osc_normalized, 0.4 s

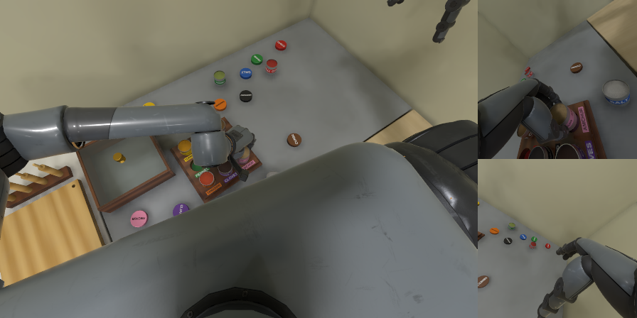R 338 -503 403, 0 0 -100, 100 0 0, 96, tips 17 -13 122, 29 106 123, 6 107 125, -13 40 67. L 330 -130 81, 0 0 -100, -54 84 0, 39, tips 16 -18 123, 26 -74 125, 6 -72 124, -13 -42 57. Base. Head -23 69. Camera 102 -22 670, 33 -14 -93, -39 -92 0

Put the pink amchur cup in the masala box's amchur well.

[0.000, 0.000, 0.000, 0.000, 0.000, 0.000, -1.00, 0.000, 0.000, 0.000, 0.000, 0.000, 0.000, 0.000, 0.000, 0.000, 0.000, 0.000, 0.000, 0.003, 0.004, -0.090, 0.000, 0.000, 0.000, 0.50, 0.000, 0.000, 0.000, 0.000, 0.000, 0.000, 0.000, 0.000, 0.000, 0.000, 0.000, 0.000, 0.000, 0.000, 0.000, 0.000, 0.000]
